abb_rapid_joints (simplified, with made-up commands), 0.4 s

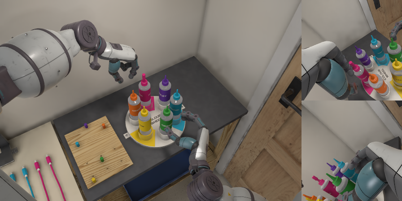R joints 23 16 -50 126 -56 -70 142, 579 45 962, 83 52 -20, 53 -85 -1, 63, tips 21 16 153, 34 99 154, 9 99 154. L joints 126 50 -115 91 126 -47 -45, 761 202 1050, -1 0 -100, -34 94 0, 9, tips 22 -37 153, 23 -79 155, 8 -54 93. Torso joints 493. Base. Camera 129 215 1757, 58 -10 -81, -18 -98 -1
T_ROB_R: MoveAbsJ [23.4,15.8,-50.4,126.3,-55.8,-69.9,142.2], v10, fine, tool0;
T_ROB_R: g_MoveTo 62.7;
T_ROB_R: Set_thumb [21.0,16.2,153.1];
T_ROB_R: Set_index [33.7,99.2,154.0];
T_ROB_R: Set_middle [9.3,99.4,154.1];
T_ROB_L: MoveAbsJ [125.8,49.6,-115.0,90.6,126.2,-47.4,-45.4], v10, fine, tool0;
T_ROB_L: g_MoveTo 9.2;
T_ROB_L: Set_thumb [21.5,-37.2,153.0];
T_ROB_L: Set_index [23.2,-79.3,154.6];
T_ROB_L: Set_middle [8.3,-54.3,93.0];
Set_torso [493.4];
Set_base [0.0,0.0,0.0];

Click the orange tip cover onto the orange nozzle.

T_ROB_R: MoveAbsJ [23.3,15.8,-50.4,126.1,-55.9,-69.9,142.4], v10, fine, tool0;
T_ROB_R: g_MoveTo 62.8;
T_ROB_R: Set_thumb [20.9,15.8,153.2];
T_ROB_R: Set_middle [9.2,100.1,154.1];
T_ROB_L: MoveAbsJ [121.6,56.9,-117.3,91.9,125.2,-43.3,-49.5], v300, fine, tool0;
T_ROB_L: g_MoveTo 10.2;
T_ROB_L: Set_thumb [21.5,-37.5,153.2];
T_ROB_L: Set_index [22.6,-79.6,154.7];
T_ROB_L: Set_middle [8.4,-54.3,92.7];
Set_base [0.0,-0.1,0.0];
